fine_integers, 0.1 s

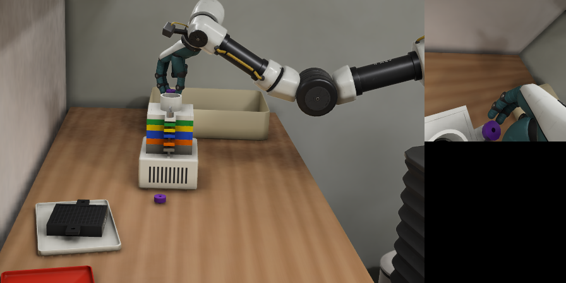R 642 -452 209, 0 1 -100, 49 -87 -1, 32, tips 15 23 124, 24 70 125, 6 70 125, -10 40 66, -22 39 59. Base. Camera 948 1258 623, -23 -93 -30, -97 22 5
64236,-45239,20855,-30309,-7975,-87,3223,1521,2312,12412,2372,7038,12523,602,7033,12519,-957,3974,6617,-2158,3942,5945,0,0,0

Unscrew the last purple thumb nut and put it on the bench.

64275,-45188,20906,-31365,-1934,-47,2393,1521,2660,12412,2372,6568,12523,602,6536,12519,-957,3976,6586,-2144,3943,5951,16,-5,3
